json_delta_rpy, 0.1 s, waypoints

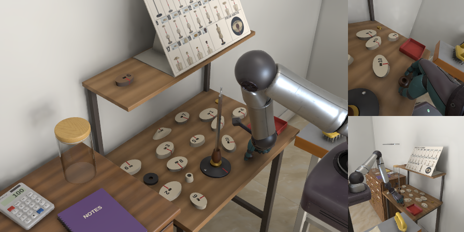R 446 -83 21, 31 5 -95, 17 -98 0, 25, tips 15 19 124, 15 74 125, 6 44 74, -10 40 66, -21 39 59. Base. Camera -146 976 1070, 54 -59 -60, -74 -67 0

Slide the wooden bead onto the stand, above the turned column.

{"arm": {"position": {"x": 0.4, "y": 0.2, "z": -3.5}, "rotation": {"roll": 0.0, "pitch": 0.1, "yaw": 0.3}, "grip": 0.25, "thumb": {"thumb_x": -0.3, "thumb_y": -0.1, "thumb_z": -0.2}, "index": {"index_x": -0.2, "index_y": 0.2, "index_z": 0.0}, "middle": {"middle_x": 0.2, "middle_y": -0.1, "middle_z": -0.7}, "ring": {"ring_x": -0.1, "ring_y": 0.0, "ring_z": -0.5}, "little": {"little_x": -0.3, "little_y": 0.3, "little_z": -0.9}}, "base": {"forward": 0.0, "left": 0.1, "turn_left": 0.0}}
